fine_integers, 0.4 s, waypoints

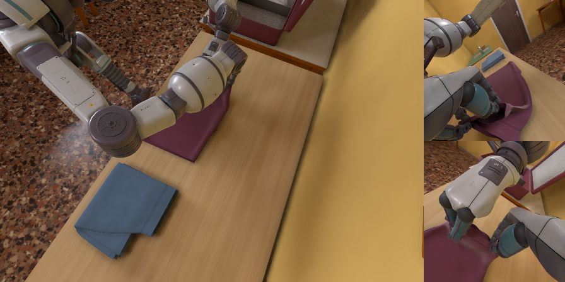R 681 115 917, -1 -17 -99, 1 99 -17, 0, tips 20 48 154, 26 69 154, 5 65 155. L 577 110 920, 0 -21 -98, 0 98 -21, 0, tips 19 -47 153, 30 -62 155, 8 -64 155. Base. Camera 840 -507 1699, -12 39 -91, 91 41 5
68054,11470,91740,-184,-31250,2604,0,1980,4838,15369,2649,6901,15449,519,6526,15481,57713,11047,92012,40,31196,-3247,0,1925,-4727,15345,2980,-6235,15484,836,-6358,15529,0,0,0

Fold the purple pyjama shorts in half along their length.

68147,11888,91414,-186,-31226,2565,0,2601,8740,13529,2899,4496,14374,667,5239,14828,57730,11797,91209,45,31165,-3558,0,2595,-8638,13507,2841,-3580,14177,655,-5055,14761,3,6,-2
